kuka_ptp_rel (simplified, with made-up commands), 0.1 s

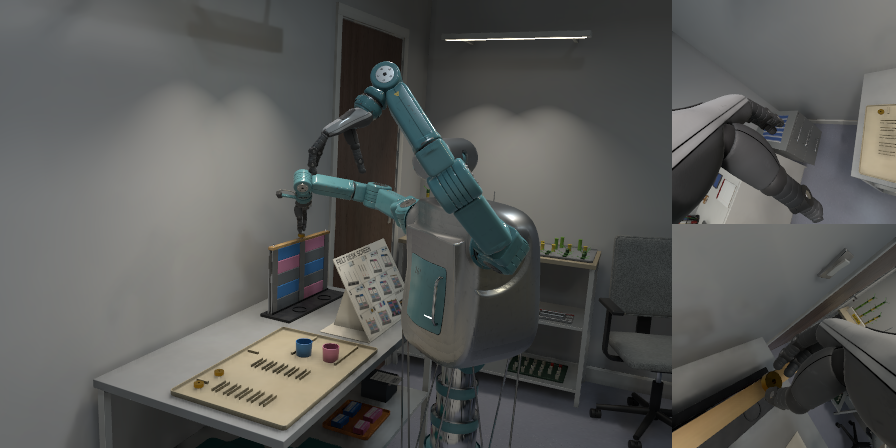R joints 69 98 -55 88 56 -106 96, 284 -714 302, 0 0 -100, -40 -92 0, 24, tips 14 29 124, 23 67 124, 4 68 123. L joints 131 26 -63 70 79 -115 42, 478 184 624, 0 0 -100, -100 0 0, 96, tips 15 12 123, 21 -106 124, 4 -106 125. Torso joints 348. Base. Camera 949 1436 750, -35 -92 -18, -94 35 4

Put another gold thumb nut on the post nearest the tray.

R: PTP_REL {A1 0.21, A2 -0.38, A3 0.67, A4 3.25, A5 0.02, A6 0.24, A7 -0.94}
R: GRIP(39.5)
R: SET_thumb({thumb_x 0.9, thumb_y -2.6, thumb_z 0.0})
R: SET_index({index_x -0.9, index_y 1.9, index_z -0.1})
R: SET_middle({middle_x 0.0, middle_y 1.9, middle_z 0.0})
